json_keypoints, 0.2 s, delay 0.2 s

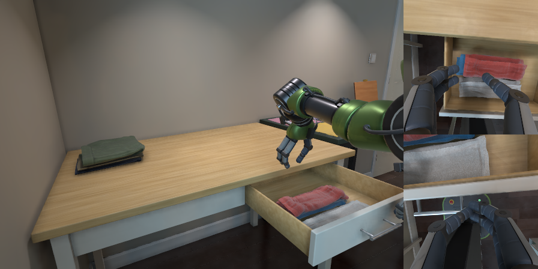R 176 -110 767, 29 8 -95, 2 -100 -8, 0, tips 0 -4 144, 12 5 146, -12 4 146. L 395 96 897, 24 0 -97, -1 -100 0, 41, tips 0 30 146, 12 -29 147, -12 -29 147. Base. Camera -130 625 1184, 89 -37 -26, -39 -92 -5
{"right": {"points": [141.5, -120.3, 881.8, 176.3, -100.4, 768.3, 176.6, -120.3, 766.7], "thumb": [0.0, -4.3, 143.8], "index": [11.5, 4.8, 146.0], "middle": [-11.5, 3.7, 145.8]}, "left": {"points": [365.6, 95.5, 1013.2, 394.7, 64.8, 896.8, 395.1, 126.2, 896.9], "thumb": [0.0, 29.6, 145.8], "index": [11.5, -28.8, 146.6], "middle": [-11.5, -29.1, 146.7]}, "base": [0.0, 0.0, 0.000]}

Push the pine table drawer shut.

{"right": {"points": [151.7, -120.2, 881.6, 186.6, -100.3, 768.1, 186.9, -120.2, 766.5], "thumb": [0.0, -3.3, 144.1], "index": [11.5, 4.7, 145.7], "middle": [-11.5, 3.3, 145.5]}, "left": {"points": [365.5, 95.7, 1013.2, 394.7, 64.9, 896.8, 395.1, 126.4, 896.9], "thumb": [0.0, 29.5, 145.6], "index": [11.5, -29.5, 146.1], "middle": [-11.5, -29.0, 146.3]}, "base": [0.1, 0.1, 0.000]}
